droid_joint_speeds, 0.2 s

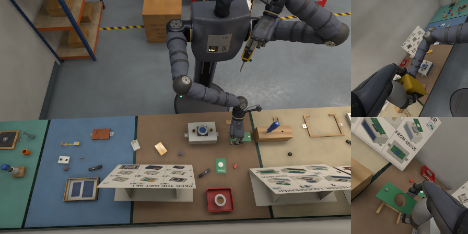R joints 89 1 -111 85 51 -72 98, 560 84 869, 2 -3 -100, 100 -2 2, 49, tips 15 14 124, 24 78 125, 6 78 125, -10 42 57, -22 41 51. L joints 120 43 -50 130 115 -101 69, 277 101 1265, -2 -4 -100, -87 50 -1, 36, tips 15 -20 124, 24 -70 125, 7 -71 125, -10 -43 56, -22 -42 51. Torso joints 680. Base. Camera 934 -242 1961, -43 -1 -91, 4 100 -3

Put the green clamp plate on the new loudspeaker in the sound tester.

[0.32, 0.30, 0.16, 0.41, 0.22, -0.16, -0.09, 0.64, 0.000, 0.000, 0.000, 0.000, 0.000, 0.000, 0.000, 0.000, 0.000, -0.002, 0.003, -0.005, -0.001, 0.004, -0.006, 0.01, -0.02, -0.01, -0.03, 0.00, -0.01, -0.01, 0.78, 0.000, 0.000, 0.000, 0.000, 0.000, 0.000, 0.000, 0.000, 0.000, 0.000, 0.000, 0.000, 0.000, 0.000, 0.000, -0.008, 0.000, 0.000, 0.00]
